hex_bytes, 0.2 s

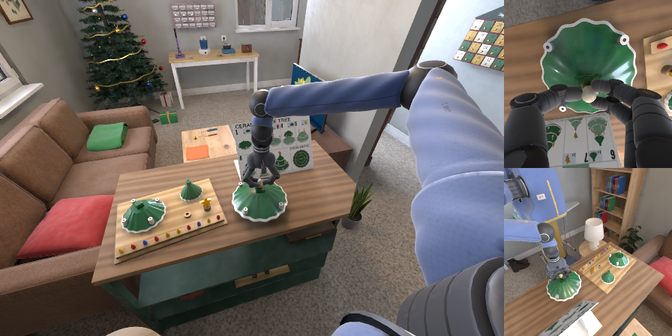R 35 640 642, 0 100 -1, -100 0 -3, 10, tips 0 -19 158, 15 13 160, -15 14 160. Camera 779, 0 65 76, 100 0 0

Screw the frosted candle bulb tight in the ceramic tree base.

8077F88007FC7E8BEAFFF800800800800800800800800800
